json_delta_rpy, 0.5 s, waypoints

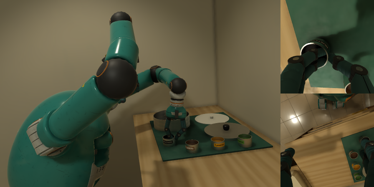R 299 -54 312, 0 0 -100, 0 100 0, 126, tips 0 -75 146, 12 74 147, -12 74 147. L 417 184 47, -14 -3 -99, 98 11 -14, 0, tips 0 8 145, 12 -7 146, -12 -8 146. Base. Camera 531 -819 476, -24 95 -21, 97 22 -10

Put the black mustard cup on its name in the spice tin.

{"right": {"position": {"x": -0.1, "y": 0.1, "z": 0.1}}, "left": {"position": {"x": -2.2, "y": 7.7, "z": 57.0}, "rotation": {"roll": 0.2, "pitch": -0.1, "yaw": -3.8}, "thumb": {"thumb_x": 0.0, "thumb_y": -25.9, "thumb_z": -15.5}, "index": {"index_x": 0.0, "index_y": 20.0, "index_z": -11.0}, "middle": {"middle_x": 0.0, "middle_y": 19.4, "middle_z": -9.9}}}
